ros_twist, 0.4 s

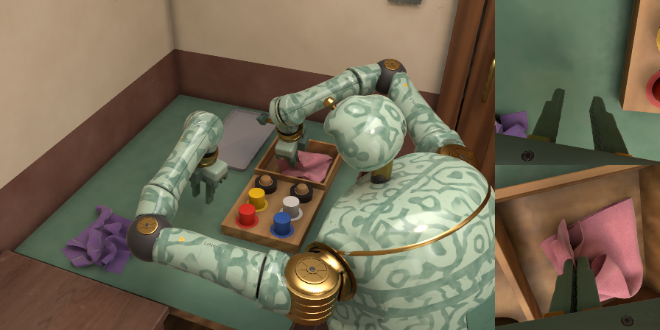R 562 -157 55, 13 -28 -95, 38 -87 31, 3. L 597 134 86, 13 -1 -99, -97 -22 -13, 30. Base. Camera -257 764 955, 59 -54 -59, -69 -72 -3

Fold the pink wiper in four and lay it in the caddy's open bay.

right_twist: {linear: {x: -0.008, y: 0.016, z: -0.023}, angular: {x: -0.03, y: -0.01, z: 0.00}}
right_gripper: {position: 0.000}
left_twist: {linear: {x: 0.006, y: 0.053, z: -0.026}, angular: {x: 0.06, y: -0.03, z: -0.28}}
left_gripper: {position: 0.030}
cmd_vel: {linear: {x: 0.000, y: 0.000}, angular: {z: 0.000}}
